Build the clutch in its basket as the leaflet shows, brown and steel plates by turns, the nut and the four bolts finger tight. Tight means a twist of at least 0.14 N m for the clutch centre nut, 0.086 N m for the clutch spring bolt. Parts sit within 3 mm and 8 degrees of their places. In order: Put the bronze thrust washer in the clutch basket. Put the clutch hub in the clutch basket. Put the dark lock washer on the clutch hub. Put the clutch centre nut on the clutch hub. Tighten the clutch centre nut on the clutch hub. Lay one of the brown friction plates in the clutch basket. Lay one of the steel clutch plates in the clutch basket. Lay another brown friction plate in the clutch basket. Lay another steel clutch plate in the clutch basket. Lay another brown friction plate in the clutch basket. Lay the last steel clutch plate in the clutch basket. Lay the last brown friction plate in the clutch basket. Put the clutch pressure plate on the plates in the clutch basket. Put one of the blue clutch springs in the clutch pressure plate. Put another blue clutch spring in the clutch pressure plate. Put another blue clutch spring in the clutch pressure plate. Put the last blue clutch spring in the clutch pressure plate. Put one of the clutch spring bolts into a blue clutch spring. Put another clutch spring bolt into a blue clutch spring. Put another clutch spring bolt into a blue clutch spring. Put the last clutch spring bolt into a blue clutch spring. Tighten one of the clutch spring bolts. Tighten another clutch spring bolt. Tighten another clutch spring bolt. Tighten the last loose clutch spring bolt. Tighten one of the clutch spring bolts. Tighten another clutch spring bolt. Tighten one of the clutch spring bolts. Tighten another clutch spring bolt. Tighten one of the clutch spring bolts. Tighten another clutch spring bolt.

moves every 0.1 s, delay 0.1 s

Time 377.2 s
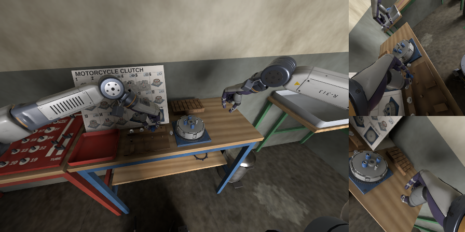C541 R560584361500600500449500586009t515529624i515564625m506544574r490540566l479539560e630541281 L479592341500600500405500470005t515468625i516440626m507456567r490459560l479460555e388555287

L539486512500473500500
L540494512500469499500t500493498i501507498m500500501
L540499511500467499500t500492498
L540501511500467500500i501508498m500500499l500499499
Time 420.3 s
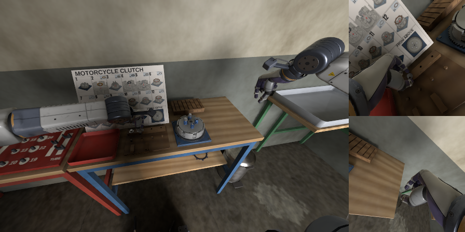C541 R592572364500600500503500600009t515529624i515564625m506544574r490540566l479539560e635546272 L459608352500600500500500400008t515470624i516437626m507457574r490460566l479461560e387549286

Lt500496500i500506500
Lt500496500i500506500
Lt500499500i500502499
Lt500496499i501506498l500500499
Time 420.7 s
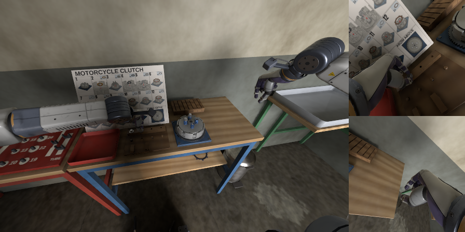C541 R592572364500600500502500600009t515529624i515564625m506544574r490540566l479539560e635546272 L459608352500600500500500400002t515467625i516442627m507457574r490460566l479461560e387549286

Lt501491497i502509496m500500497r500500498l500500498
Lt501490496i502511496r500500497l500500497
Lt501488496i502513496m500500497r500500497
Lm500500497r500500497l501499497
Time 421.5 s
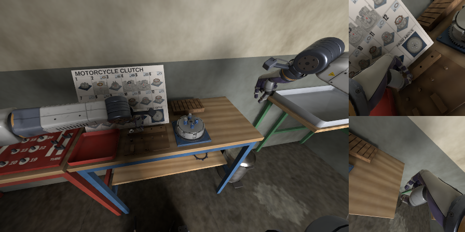C541 R592572364500600500502500600009t515529624i515564625m506544574r490540566l479539560e635546272 L459608352500600500500500400000t515464624i516442626m507456568r490460560l479460554e387549286

L500494500m500500497r500499497l500500498
L502489500
L504486499500499500500t502489497i502512496m500500497l500499498e504490502
L513484499499496500500e513487509
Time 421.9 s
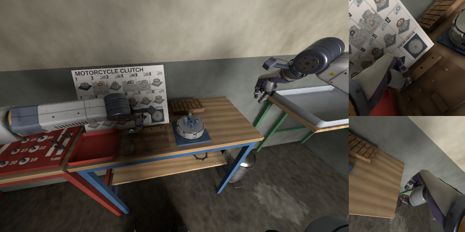C541 R592572364500600500502500600009t515529624i515564625m506544574r490540566l479539560e635546272 L460605352500600500500500400000t514465624i516443626m507456565r491460557l479460552e387548286

L524485499499492500500m500499498r499499499e521489516
L538485498500488500500e534488524
L547485497500485500500e547487529
L553485497500484501500t503488496r500498499l500499499e556487530
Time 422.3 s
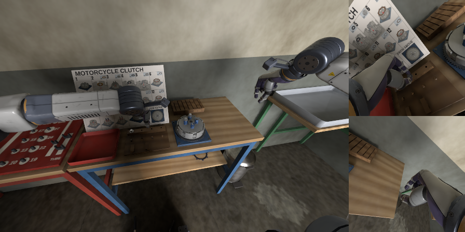C541 R592572364500600500503500600009t515529624i515564625m506544574r490540566l479539560e635546272 L472599351500600500514500401001t514465624i516443626m507455563r490459557l478459551e395543292

L555485497500483501500e561489527
L556486497500482500500e564490522
L556485497500482500500e567492517
L556485497500483500500e568492511
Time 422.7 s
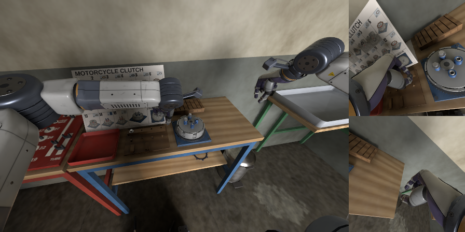C541 R592572364500600500503500600009t515529624i515564625m506544574r490540566l479539560e635546272 L495592350500600500538500408001t515465624i516443626m507455563r490457556l478458550e420538303

L554486496500483500500e567493505
L550489497500484500500
L541494498500487500500
L524502499500493500500
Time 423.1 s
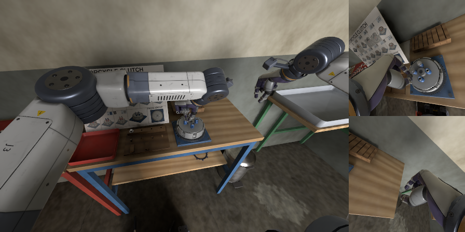C541 R592572364500600500503500600009t515529624i515564625m506544574r490540566l479539560e635546272 L516587349500600499559500419001t515465624i516443626m507455563r490457556l478458550e448535306

L509507499
L500506500
hold
hold
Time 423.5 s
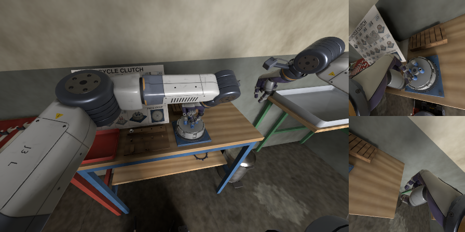C541 R592572364500600500502500600009t515529624i515564625m506544574r490540566l479539560e635546272 L521589349500600500562500422001t515465624i516443626m507455563r490457556l478458550e456537306

hold
hold
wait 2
L500501500501499500500
L500502501502499501500
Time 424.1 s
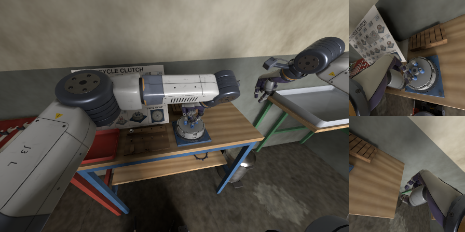C541 R592572364500600500503500600009t515529624i515564625m506544574r490540566l479539560e635546272 L521589349500600500562500422001t515465624i516443626m507455563r490457556l478458550e456537306

L500503501501500501500
L500502500
L500502500
L500502500
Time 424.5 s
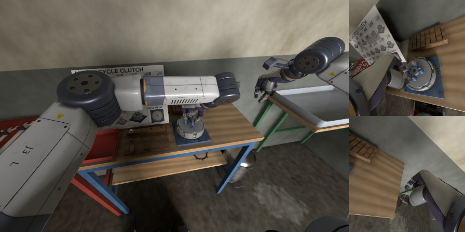C541 R592572364500600500503500600009t515529624i515564625m506544574r490540566l479539560e635546272 L521590349499600501562501422001t515465624i516443626m507455563r490457556l478458550e457538306

L500502500
L500502500
L500504500
L500505500
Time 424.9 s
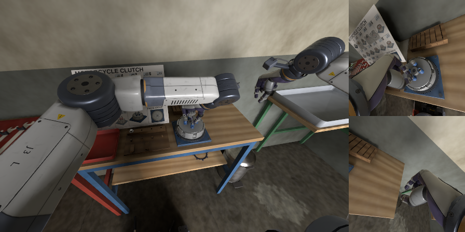C541 R592572364500600500503500600009t515529624i515564625m506544574r490540566l479539560e635546272 L520591349499600501563501422001t515465624i516443626m507455563r490457556l478458550e457538306

L501505500
L501505500
hold
L500500500
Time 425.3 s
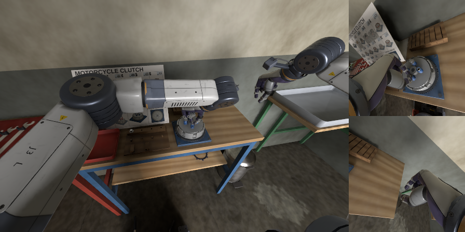C541 R592572364500600500503500600009t515529624i515564625m506544574r490540566l479539560e635546272 L521593349499600501563501422001t515465624i516443626m507455563r490457556l478458550e457539306

hold
hold
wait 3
L500500500499512499500
L500500500499527499500
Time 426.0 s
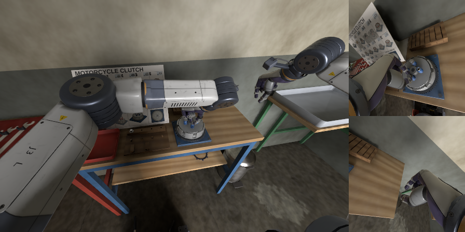C541 R592572364500600500503500600009t515529624i515564625m506544574r490540566l479539560e635546272 L520593349499600501561501421001t515465624i516443626m507455563r490457556l478458550e456539306

L499500500499541499500
L500500500500550500500e453501501
L500500500500555500500
L500500500500556500500e453509497
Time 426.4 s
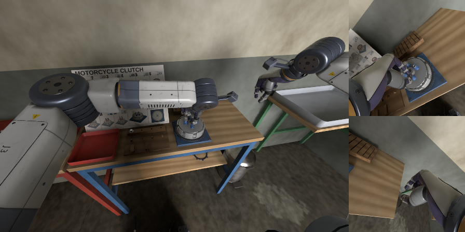C541 R592572364500600500502500600009t515529624i515564625m506544574r490540566l479539560e635546272 L520593349500600500504500400001t516465624i516443626m507455563r490457556l478458550e442539307

L500500500500553499500
L500500500500550499500e472512497
L500500500500546499500
L501500500500544499500
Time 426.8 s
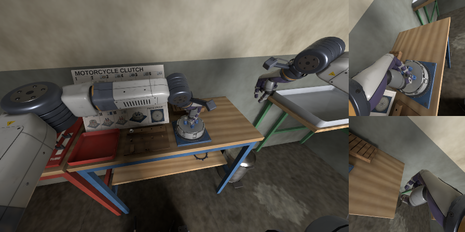C541 R592572364500600500502500600009t515529624i515564625m506544574r490540566l479539560e635546272 L521593349499600500434500424001t516465624i516443626m507455563r490457556l478458550e426544306

L500500501500544499500
L500500501500544500500
L501500501500545500500
L501500500500543500500e524511505
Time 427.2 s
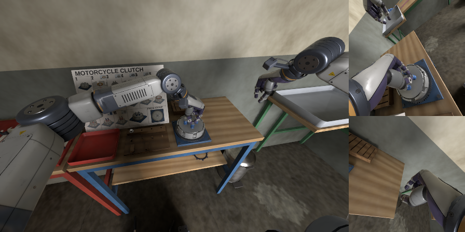C541 R592572364500600500503500600009t515529624i515564625m506544574r490540566l479539560e635546272 L521593349500600500401500487001t517465624i516443626m507455563r490457556l478458550e427556307

L500500500500537500500
L500500500500526500500
hold
hold
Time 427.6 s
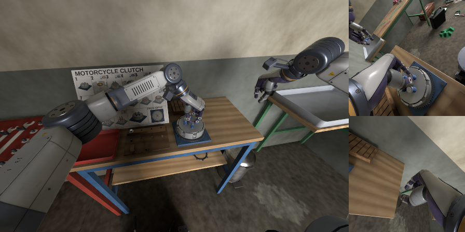C541 R592572364500600500503500600009t515529624i515564625m506544574r490540566l479539560e635546272 L521593349501600500403501524001t517466624i516444626m507455563r490457556l478458550e435557308

hold
L500500501500500501500t500494498i501506498
Lt500501500i500501500
Lt500502500i500498500
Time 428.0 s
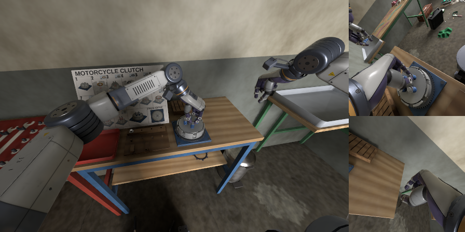C541 R592572364500600500502500600009t515529624i515564625m506544574r490540566l479539560e635546272 L521593349500600500403500525002t518466624i516443626m507455563r490457556l478458550e435557308

L500500500t500504500i500496500
Lt499507500i499491499m500500502r500501502l500501501
Lt498506500m500503504r500503503l501502505
Lt498502500i499495500m500501507r500502506l500502504
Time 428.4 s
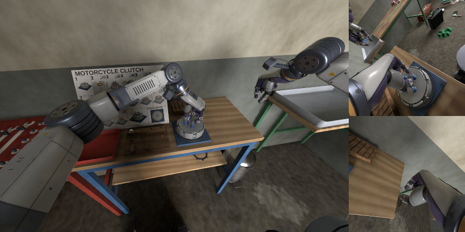C541 R592572364500600500503500600009t515529624i515564625m506544574r490540566l479539560e635546272 L521593349500600500403500524012t517473624i516436625m507456565r490458557l478459552e435557308

Lm500500504r500501504l501502506
Lm500500503r500500503
Lm499500502r500500502l501500504
L500498500r500500502l500500502
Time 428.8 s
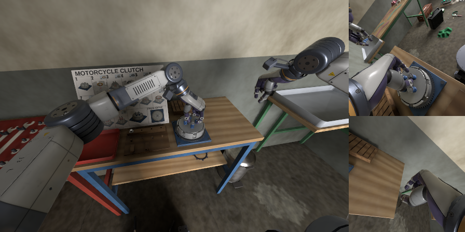C541 R592572364500600500503500600009t515529624i515564625m506544574r490540566l479539560e635546272 L521593349500600500403500524012t515472624i515434626m507457570r490460562l479461558e435557308

L500493500m500500502r500500502l500500502
L500490500m500500502r500500502
L500489500m500500502r500500502
L496492500500497500500m500500502r500500502
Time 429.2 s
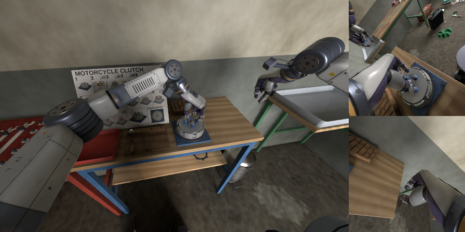C541 R592572364500600500503500600009t515529624i515564625m506544574r490540566l479539560e635546272 L521589349500600500403500524012t515472624i515434626m506457572r490460565l478461560e436555308

L490497500500492500500m500500502e483496498
L480502501500484500500m500499502e468496495
L470505501500476500500e455497491
L464506500500472500500e450495487
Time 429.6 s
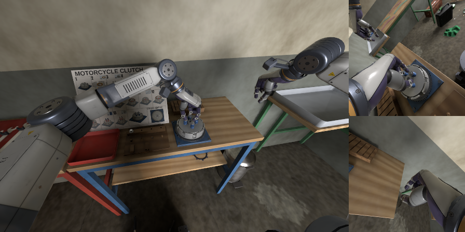C541 R592572364500600500502500600009t515529624i515564625m506544574r490540566l479539560e635546272 L515589349500600500400500508012t515472624i515434626m506457574r490460566l479461560e429554307

L462505500500470500500
L463505500500470500500
L463505500500470499500
L463506500499470499500
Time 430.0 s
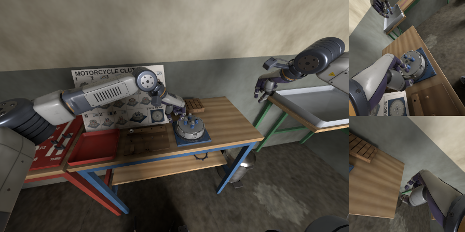C541 R592572364500600500502500600009t515529624i515564625m506544574r490540566l479539560e635546272 L499592349500600500406500465012t515472624i515434626m506456574r490460566l479461560e409551301

L463505500499469500500e470487481
L463506500499469500500e473487481
L463505500500470500500e477489482
L463506501500470500500
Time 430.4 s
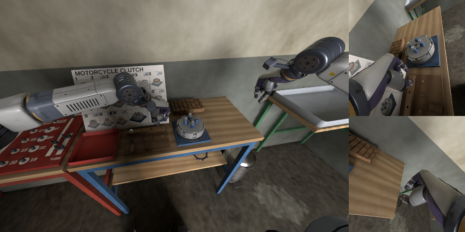C541 R592572364500600500502500600009t515529624i515564625m506544574r490540566l479539560e635546272 L484594349501600500430500428012t515472624i515434626m506456574r490460566l479461560e395547293

L463506501500469500500
L463505501499469500500
L463505500499469501500
L463505500500469501500
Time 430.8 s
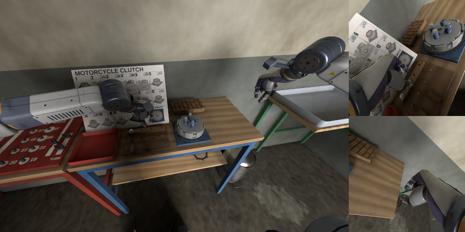C541 R592572364500600500502500600009t515529624i515564625m506544574r490540566l479539560e635546272 L468596349501600500468500405012t515472624i515434626m506456574r490460566l479461560e387545286

L463506501500470500500e493497492
L464507501499471500500
L468507501499473500500
L476510500500480501500
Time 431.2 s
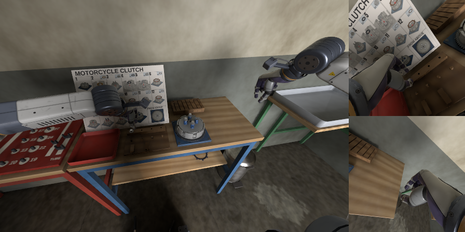C541 R592572364500600500502500600009t515529624i515564625m506544574r490540566l479539560e635546272 L453599350501600500511500401012t515472624i515434626m506456574r490460566l479461560e383545282

L488512500500490501500
L496510500
hold
L501501500
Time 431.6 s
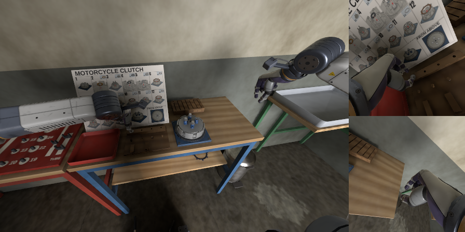C541 R592572364500600500503500600009t515529624i515564625m506544574r490540566l479539560e635546272 L448603350500600500524500403012t515472624i515434626m506456574r490460566l479461560e382547281

hold
hold
hold
L500503500500502500500
L500506500500505500500
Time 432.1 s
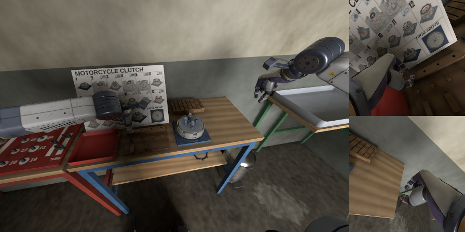C541 R592572364500600500503500600009t515529624i515564625m506544574r490540566l479539560e635546272 L448603350500600500524500403012t515472624i515434626m506456574r490460566l479461560e382547281

L499508500500506500500
L499509501500505500500
L499509500
L500507500500501500500
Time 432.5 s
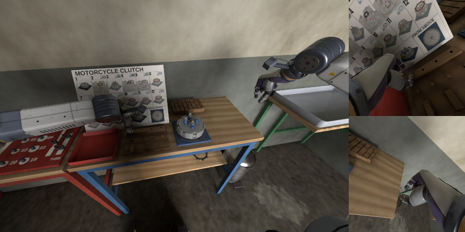C541 R592572364500600500502500600009t515529624i515564625m506544574r490540566l479539560e635546272 L448607350500600500517500401012t515472624i515434626m506456574r490460566l479461560e381549280

L500505500
L500504500
hold
hold
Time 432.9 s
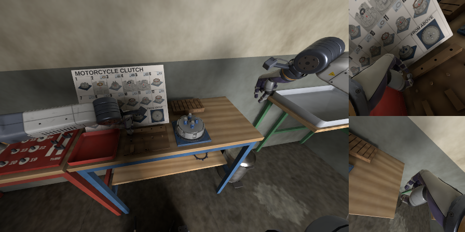C541 R592572364500600500502500600009t515529624i515564625m506544574r490540566l479539560e635546272 L448608350500600500516500401012t515472624i515434626m506456574r490460566l479461560e381550280

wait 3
Lt500495500i500506500
hold
Li500506500
Lt500496500i501506500
